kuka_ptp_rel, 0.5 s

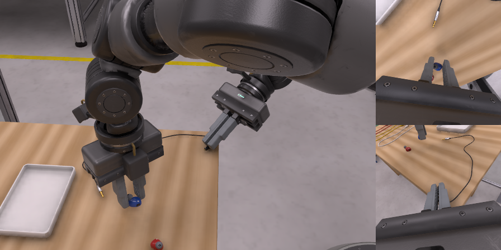R joints 75 -16 -89 74 -29 -5 -105, 428 360 18, -3 88 -47, 100 4 0, 5. L joints -23 126 -3 106 -55 25 -63, 394 574 48, -4 0 -100, -6 -100 0, 20. Torso joints 582. Camera 23 770 535, 58 -50 -64, -65 -76 0

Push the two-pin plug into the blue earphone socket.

R: PTP_REL {A1 0.00, A2 0.03, A3 0.00, A4 0.07, A5 0.01, A6 -0.04, A7 0.02}
R: GRIP(0.0)
L: PTP_REL {A1 -4.85, A2 -0.40, A3 12.39, A4 8.41, A5 -1.76, A6 -3.78, A7 57.99}
L: GRIP(0.0)
